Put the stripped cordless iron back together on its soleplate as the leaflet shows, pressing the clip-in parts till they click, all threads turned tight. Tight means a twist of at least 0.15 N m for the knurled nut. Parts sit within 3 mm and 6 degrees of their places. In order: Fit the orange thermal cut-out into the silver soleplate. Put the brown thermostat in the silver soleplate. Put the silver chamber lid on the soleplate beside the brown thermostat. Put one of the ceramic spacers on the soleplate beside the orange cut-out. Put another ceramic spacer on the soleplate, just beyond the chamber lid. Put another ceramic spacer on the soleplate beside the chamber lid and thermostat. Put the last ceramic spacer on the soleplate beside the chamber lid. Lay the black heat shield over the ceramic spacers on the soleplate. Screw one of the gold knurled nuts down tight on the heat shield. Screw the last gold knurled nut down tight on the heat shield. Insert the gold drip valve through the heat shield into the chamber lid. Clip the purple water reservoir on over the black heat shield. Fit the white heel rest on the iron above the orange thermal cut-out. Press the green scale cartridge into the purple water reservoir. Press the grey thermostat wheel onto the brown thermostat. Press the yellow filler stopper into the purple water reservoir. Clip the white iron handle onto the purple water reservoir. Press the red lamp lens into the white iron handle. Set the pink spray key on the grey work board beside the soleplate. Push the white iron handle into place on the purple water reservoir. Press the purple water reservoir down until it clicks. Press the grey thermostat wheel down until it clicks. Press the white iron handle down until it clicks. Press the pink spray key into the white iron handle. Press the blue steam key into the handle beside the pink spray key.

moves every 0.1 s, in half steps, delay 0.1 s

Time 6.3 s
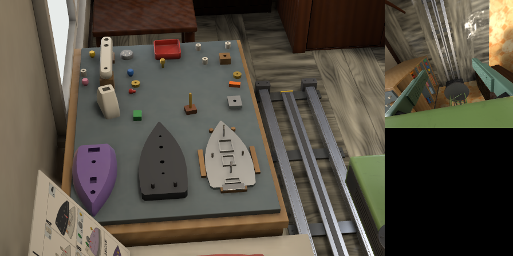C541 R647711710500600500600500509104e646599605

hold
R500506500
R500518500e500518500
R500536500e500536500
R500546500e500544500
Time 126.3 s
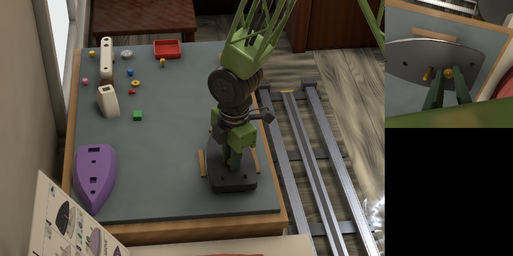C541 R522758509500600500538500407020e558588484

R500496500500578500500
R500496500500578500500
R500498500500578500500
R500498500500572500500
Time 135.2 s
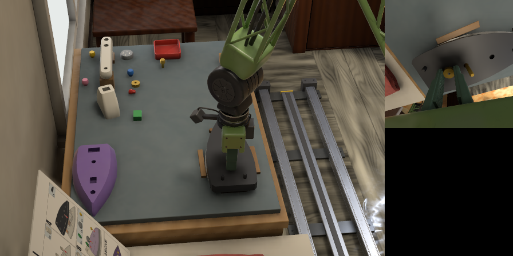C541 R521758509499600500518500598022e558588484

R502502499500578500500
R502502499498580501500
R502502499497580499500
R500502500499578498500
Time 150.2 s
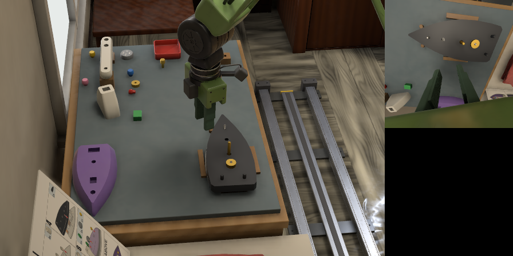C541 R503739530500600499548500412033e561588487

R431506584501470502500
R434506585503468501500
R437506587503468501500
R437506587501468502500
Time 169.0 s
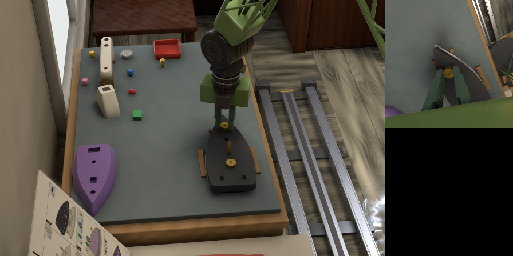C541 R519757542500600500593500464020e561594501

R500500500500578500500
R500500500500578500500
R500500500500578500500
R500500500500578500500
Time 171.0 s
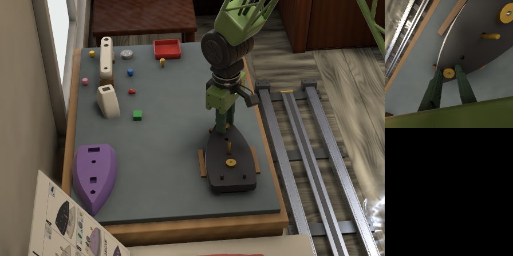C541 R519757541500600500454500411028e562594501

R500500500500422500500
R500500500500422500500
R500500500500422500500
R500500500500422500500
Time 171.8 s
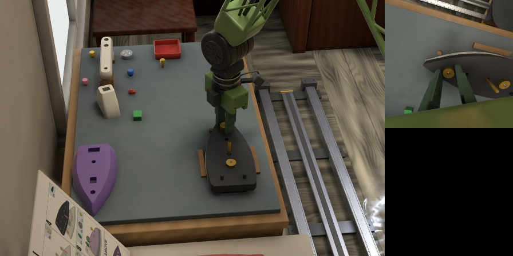C541 R520757542500600501566500425028e562594501

R499500498499420498500
R502500499499422498500
R500500500500422500500
R500500500500422500500
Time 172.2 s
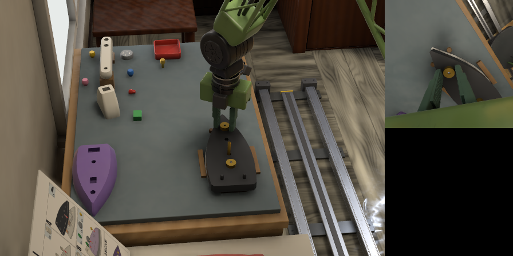C541 R519757542501600501597499476028e561594501

R500500500500422500500
R500500500498422501500
R500500500498422501500
R500500500500422500500
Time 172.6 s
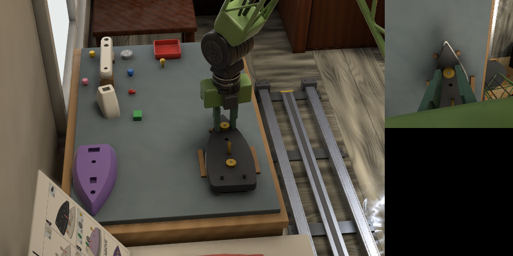C541 R519757541500600500593500536028e562594501

R500500500500422500500
R500500500500422500500
R500500500499422498500
R500500500499422498500
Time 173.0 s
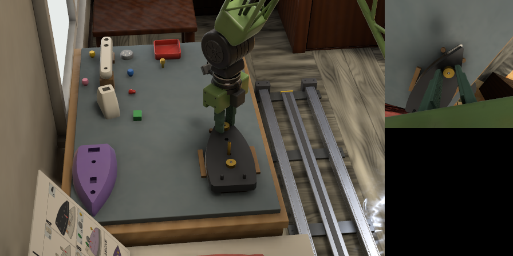C541 R519757542500600500556500583028e562594501

R500500500500422500500
R500500500500422500500
R500500500500420500500
R500500500500420500500
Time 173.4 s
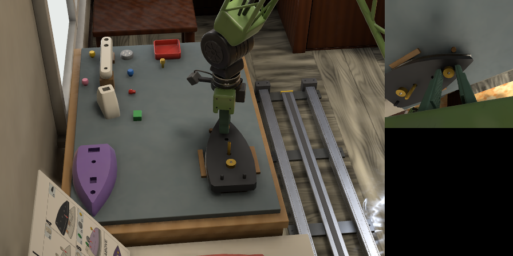C541 R519757542501600500499500600028e561594501

R500500500500422500500
R500500500500422500500
R500500500500422500500
R500500500500422500500
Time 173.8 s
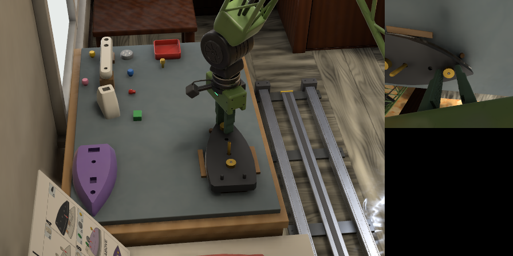C541 R519757542500600500442500581028e561594501

R500500500500422500500
R500500500500422500500
R500500500500422500500
R500500500499422498500
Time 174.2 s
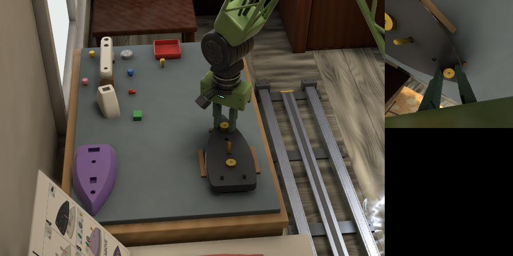C541 R519757541500600501406500534028e562594501

R500500500499422498500
R500500500500422500500
R500500500500424500500
R500500500500424500500
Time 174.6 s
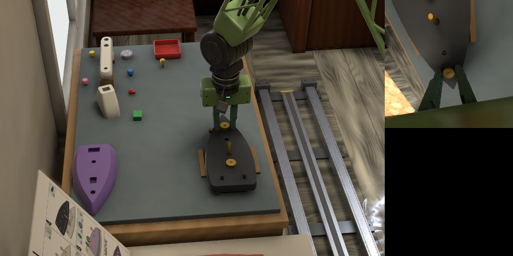C541 R519757541501600501403501475028e561594501

R500500500498438501500
R501498502498468501500
R500500500
hold
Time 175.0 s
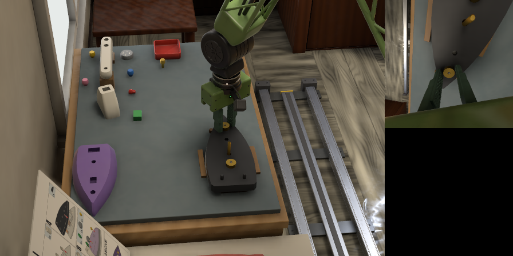C541 R519757542500600500419500442028e562594501

R500500500
R501500502500500500485
R500500500
hold
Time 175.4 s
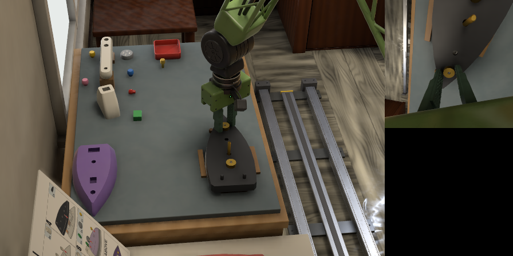C541 R519757542500600500419500442023e562594501

hold
hold
hold
hold
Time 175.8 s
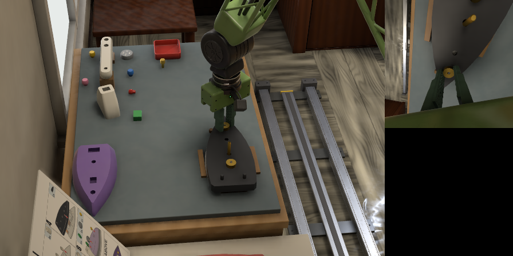C541 R519757542500600500419500442022e562594501

hold
R500500500502534499500
R500500500502568499500
R500500500500578500500
R500500500500578500500
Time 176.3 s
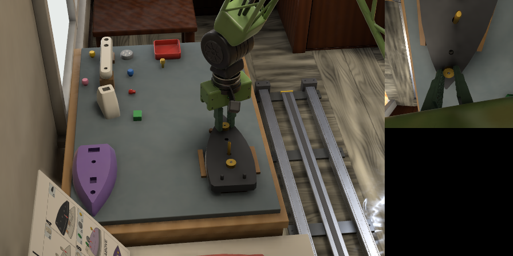C541 R519757542500600500404500472022e562594501

R500500500500578500500
R500500500500578500500
R500500500500578500500
R500500500500578500500
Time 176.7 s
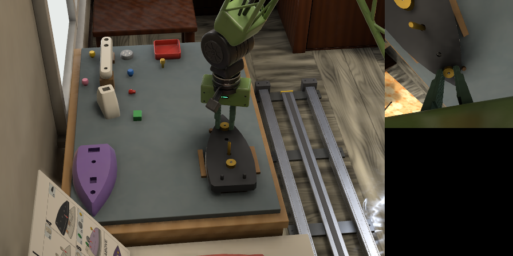C541 R519757542500600500405500531022e562594501

R500500500500578500500
R500500500500578500500
R500500500502578499500
R500500500502578499500
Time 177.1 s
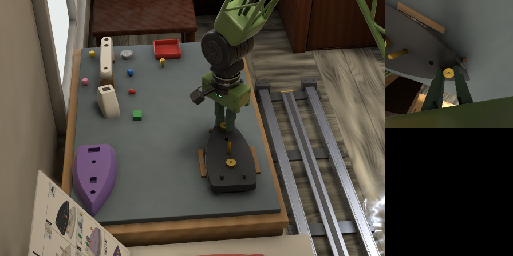C541 R519757542500600500439500580022e561594501

R500500500500578500500
R500500500500578500500
R500500500501578502500
R500500500501578502500
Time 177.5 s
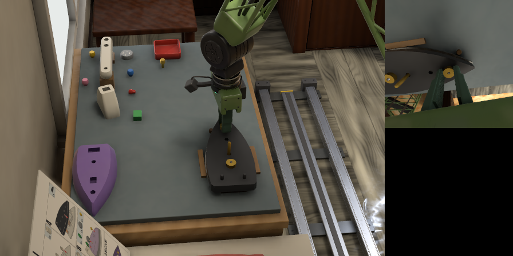C541 R519757541501600500495500600022e562594501

R500500500500578500500
R498500501502578499500
R498500501502578499500
R500500500500578500500
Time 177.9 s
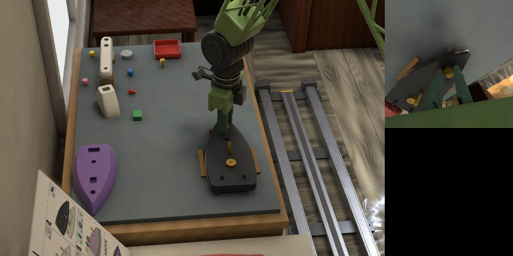C541 R519757541500600500553500585022e561594501

R501500502500578500500
R501500502502578499500
R500500500502578499500
R500500500502578499500
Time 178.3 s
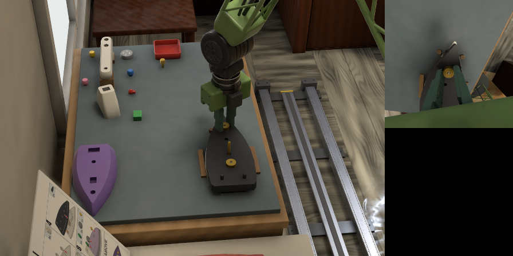C541 R519757541500600500592500540022e561594501

R500500500500578500500
R501500502500578500500
R501500502500578500500
R500500500500578500500
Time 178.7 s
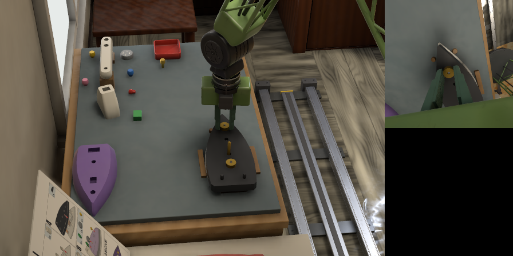C541 R519757541500600500598500481022e561594501

R500500500502578499500
R500500500502578499500
R500500500500578500500
R502500499500578500500
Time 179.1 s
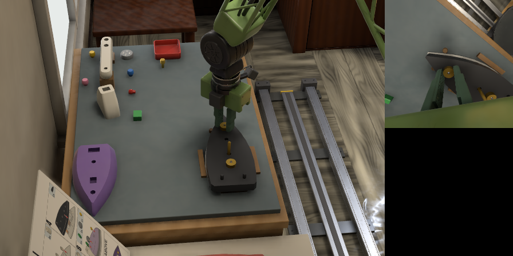C541 R519757542501600500570500429022e561594501

R502500499500578500500
R502500499500578500500
R502500499500578500500
R502500499500578500500
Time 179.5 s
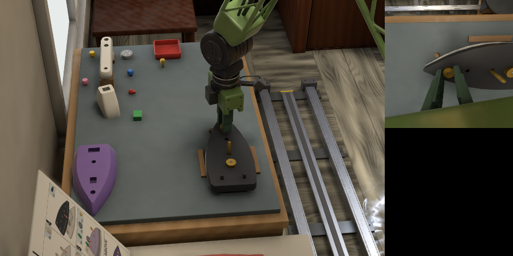C541 R519757542501600500517500401022e561594501

R502500499502578499500
R502500499502578499500
R502500499502574499500
R502500499502546499500
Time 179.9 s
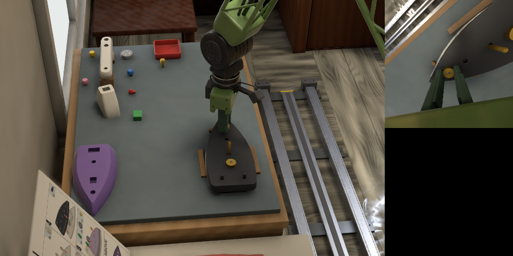C541 R519757542501600500459500409022e561594501

hold
hold
hold
R500500500500500500510
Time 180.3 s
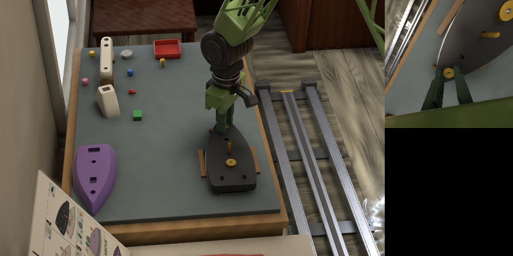C541 R519757542500600500447500415022e561594501

R500500500500500500506
hold
hold
R500498500500482500500
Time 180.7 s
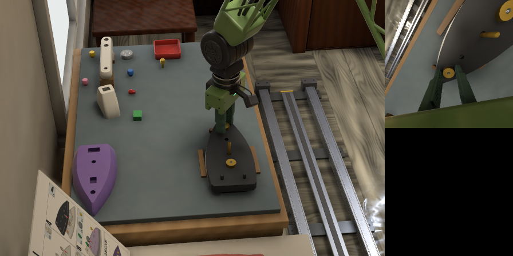C541 R519757542500600500447500415028e561594501

R500498500500450500500
R500500500500428500500
R500502500500422500500
R502500499500422500500
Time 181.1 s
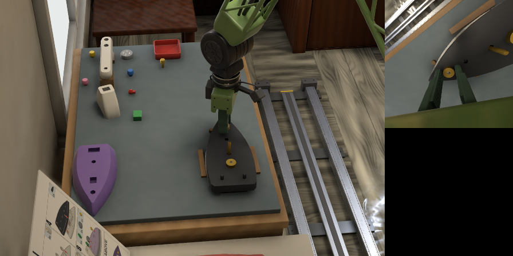C541 R519757542500600500492500400028e561594501

R500500500500422500500
R500500500500422500500
R500500500500422500500
R500498500500422500500
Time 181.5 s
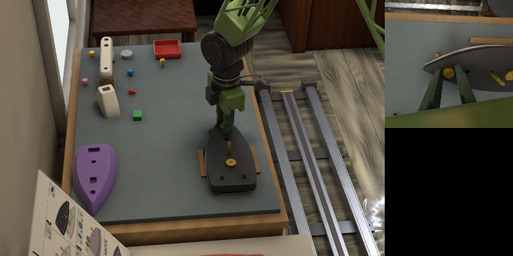C541 R519757541500600500550500413028e561594501

R500500500500422500500
R500500500500422500500
R501500502499422498500
R501500502499422498500
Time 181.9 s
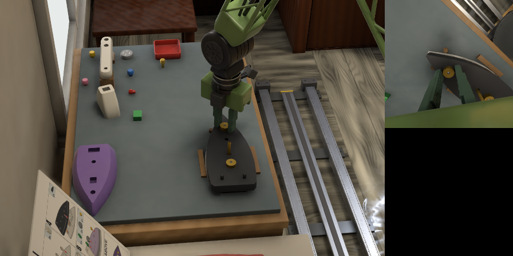C541 R519757542501600501590500457028e561594501

R500502500500422500500
R499500498500422500500
R500500500500422500500
R500500500498422501500
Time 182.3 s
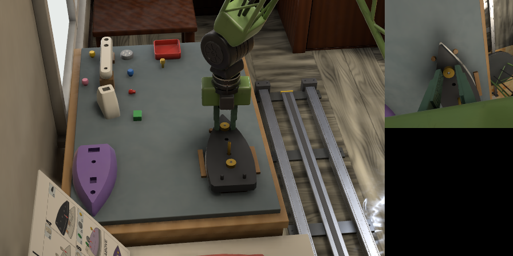C541 R519757541500600501599499516028e561594501

R500500500498422501500
R498500501500422500500
R500500500500422500500
R500500500499422498500
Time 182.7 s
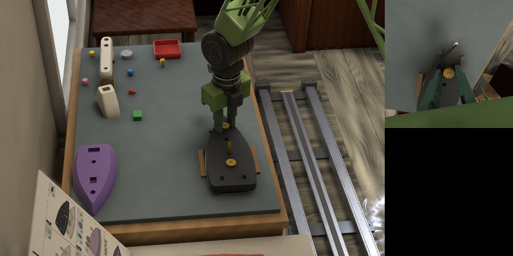C541 R519757542500600500572500570028e562594501

R500500500499422498500
R500500500500422500500
R502500499500422500500
R500500500500422500500
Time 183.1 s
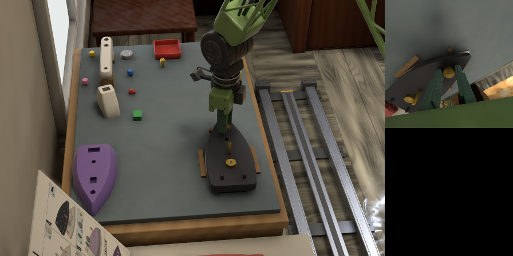C541 R519757542501600500519500598028e561594501

R500500500500422500500
R500500500500422500500
R500500500500422500500
R500500500500422500500
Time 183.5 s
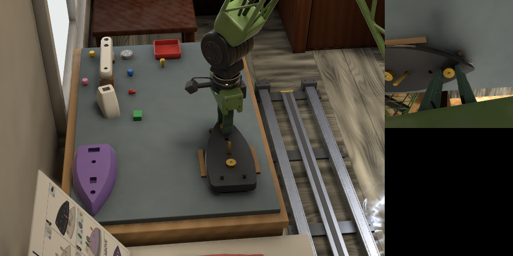C541 R519757541500600500460500592028e561594501

R500500500500422500500
R500500500500422500500
R500500500500422500500
R500500500500422500500
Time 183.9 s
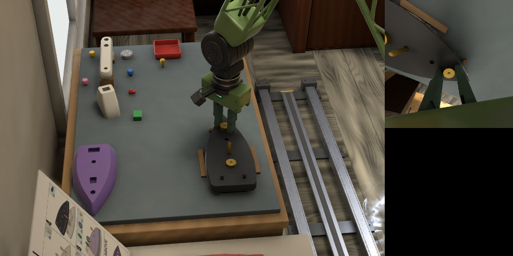C541 R519757541500600501415500553028e561594501

R500500500499422498500
R500500500499422498500
R500500500500422500500
R500500500500422500500
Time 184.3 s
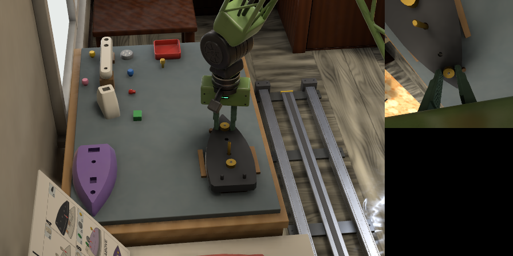C541 R519757541501600501400501495028e561594501

R500500500500422500500
R500500500498424501500
R500498500498442501500
R500500500500472500500
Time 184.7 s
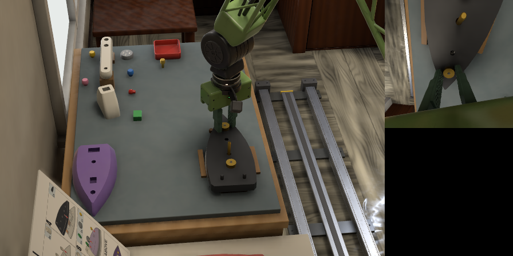C541 R519757542500600500417500444028e562594501

R500500500
hold
R500500500500500500485
hold
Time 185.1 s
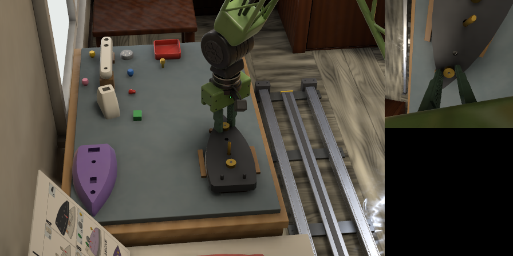C541 R519757541500600500419500442027e561594501

hold
hold
hold
hold
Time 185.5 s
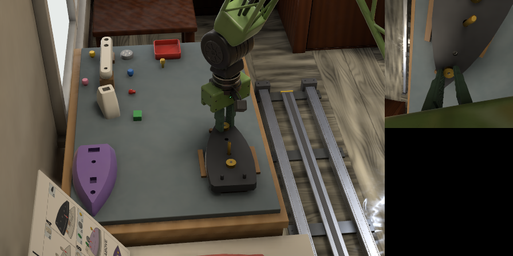C541 R519757541500600500419500442020e561594501

R500500500500500500490
hold
hold
hold
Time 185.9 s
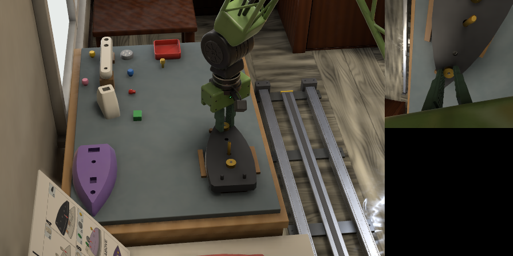C541 R519757541500600500419500442020e561594501

hold
R500500500500534500500
R500500500500568500500
R500500500500578500500
R500500500500578500500
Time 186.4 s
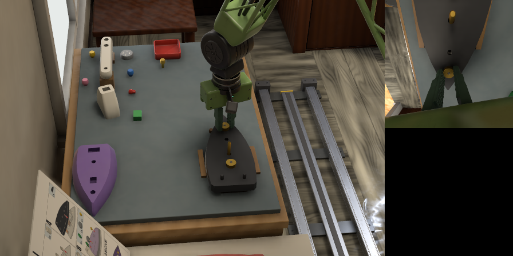C541 R519757541500600500402500479020e561594501

R500500500500578500500
R500500500502578499500
R500500500502578499500
R500500500500578500500
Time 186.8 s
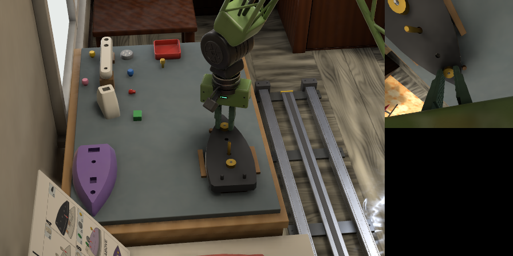C541 R519757541501600500407500538020e561594501

R500500500500578500500
R500500500500578500500
R500500500500578500500
R500500500500578500500
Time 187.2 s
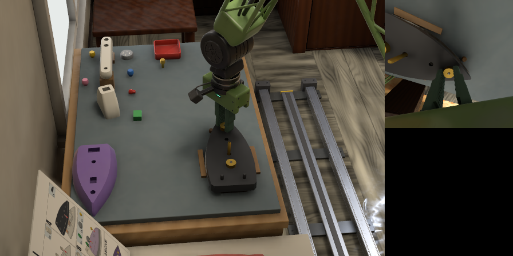C541 R519757541501600500445500584020e561594501

R500500500502578499500
R500500500502578499500
R500500500500578500500
R500500500501578502500
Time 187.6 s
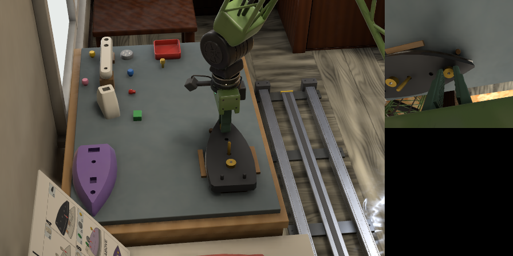C541 R519757541501600500503500600020e561594501

R500500500503576501500
R500500500500578500500
R500500500500578500500
R500500500502578499500
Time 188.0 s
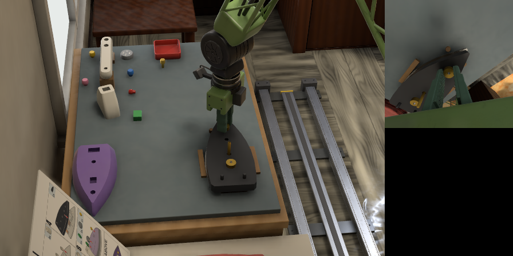C541 R519758541500600500559500581020e561594501

R500500500500578500500
R500500500500578500500
R500500500502578499500
R500500500502578499500
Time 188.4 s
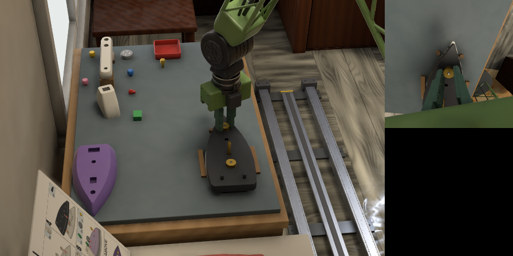C541 R519758541500600500594500533020e561594501

R500500500500578500500
R500500500500578500500
R500500500502578499500
R500500500502578499500
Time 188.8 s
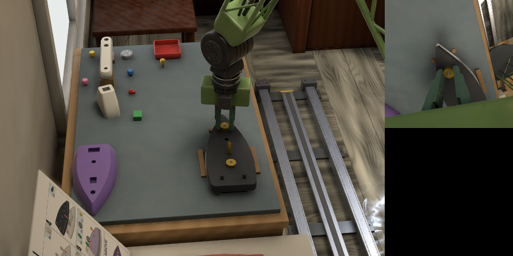C541 R519758542500600500597500474020e561594501

R500500500500578500500
R500500500500578500500
R500500500500578500500
R500500500500578500500
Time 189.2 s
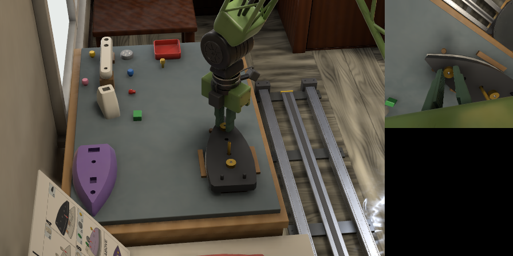C541 R519758541501600500565500424020e561594501

R500500500502578499500
R500500500502578499500
R500500500500578500500
R500500500501578502500
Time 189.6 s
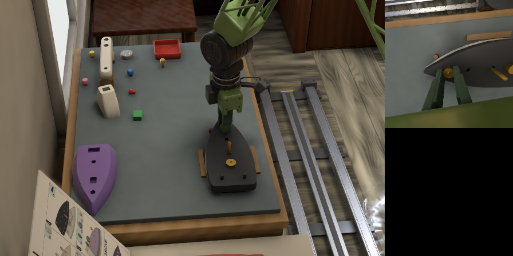C541 R519758541501600500510500401020e561594501

R500500500503578501500
R500500500502578499500
R500500500500572500500
R500500500500544500500
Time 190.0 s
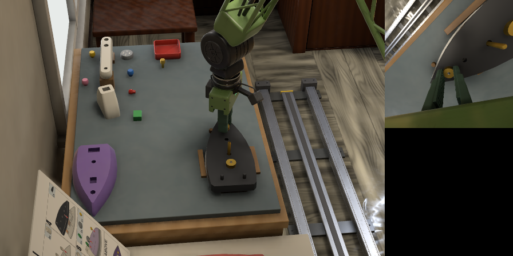C541 R519758541500600500453500412020e561594501

hold
hold
R500500500500500500510
R500500500500500500508
